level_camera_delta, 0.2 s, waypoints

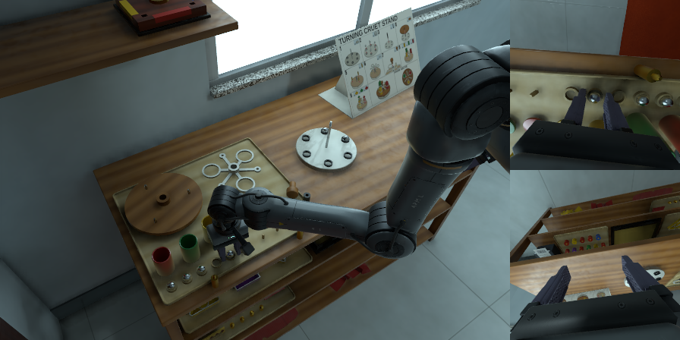R 631 779 767, -23 91 36, -84 0 -54, 94. L -69 897 536, 0 100 0, -90 0 -43, 34. Base. Camera 923, 0 73 68, 100 0 0

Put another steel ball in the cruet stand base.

R500500500499501500500 L500500500500501500466 B500500500
